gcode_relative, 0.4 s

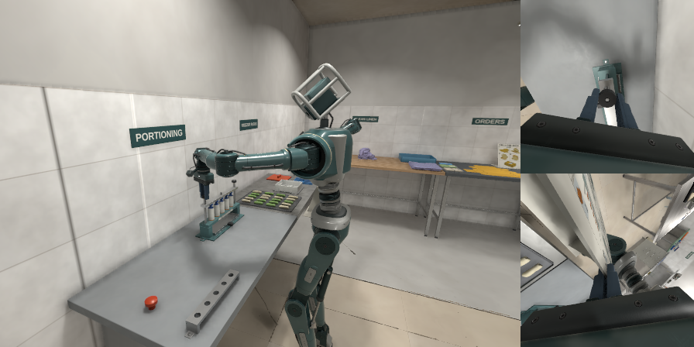R 109 -409 252, -40 61 -68, -87 -1 50, 2. L 545 229 225, 0 1 -100, 92 -38 0, 29. Base. Camera -157 1169 638, 38 -89 -25, -92 -40 1

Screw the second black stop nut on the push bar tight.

T1 G91 G1 X0.0 Y0.0 Z0.0 A0.0 B0.0 C0.0 S0.3
T2 G91 G1 X0.4 Y0.1 Z0.0 A-0.1 B0.4 C-47.4 S25.0
